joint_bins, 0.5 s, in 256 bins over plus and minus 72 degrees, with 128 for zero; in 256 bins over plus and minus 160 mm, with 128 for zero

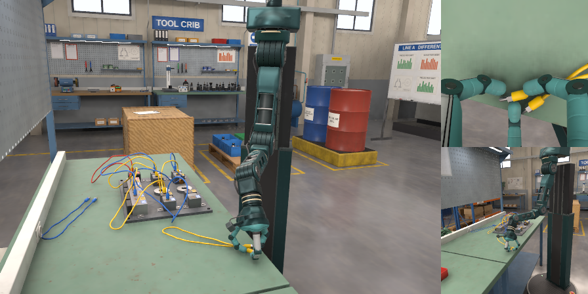R joints 7 11 78 21 -54 145, 503 -22 851, 0 0 -100, -94 -34 0, 27, tips 0 -22 137, 19 11 137, -19 11 137. Torso joints 817. Base. Camera 1430 17 1414, -96 -15 -24, -16 99 2

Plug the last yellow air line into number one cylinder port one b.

128 128 128 128 128 128 29 128 133 128 126 126 127 130 127 127 128 128 128 128
